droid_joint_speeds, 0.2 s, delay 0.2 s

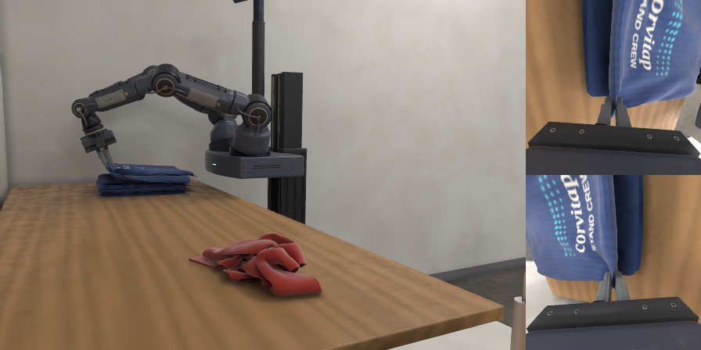R joints -9 67 -22 51 0 85 -90, 571 -196 915, -36 0 -93, 93 0 -36, 7. L joints -11 75 12 42 -24 91 -64, 570 40 915, -36 0 -93, -93 0 36, 7. Torso joints 568. Base. Camera 680 1776 1086, -38 -92 -12, -93 38 1

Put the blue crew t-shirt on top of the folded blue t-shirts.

[0.05, 0.11, 0.02, -0.19, 0.01, 0.10, -0.01, 0.93, 0.00, 0.11, -0.01, -0.17, 0.00, 0.05, -0.05, 0.94, 0.000, 0.000, 0.000, 0.00]
